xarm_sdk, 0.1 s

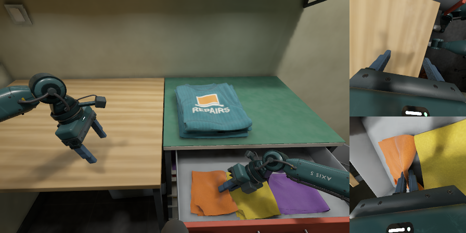R 418 -175 700, -1 61 -79, 0 -79 -61, 8. L 454 235 895, 0 -25 -97, -100 -2 0, 87. Base. Head 0 40. Camera 114 0 1296, 77 0 -64, 0 -100 0
right.set_servo_cartesian([417.8, -174.8, 700.1, -142.1, 0.4, 0.4])
right.set_gripper_position(60)
left.set_servo_cartesian([453.6, 235.4, 895.0, 179.9, -14.6, -88.7])
left.set_gripper_position(670)
base.move(0.0, 0.0, 0.0)
head.move(0.0, 40.0)

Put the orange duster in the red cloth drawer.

right.set_servo_cartesian([417.8, -173.6, 700.2, -143.1, 0.4, 0.4])
right.set_gripper_position(64)
base.move(0.0, 0.1, 0.0)
head.move(0.0, 39.9)
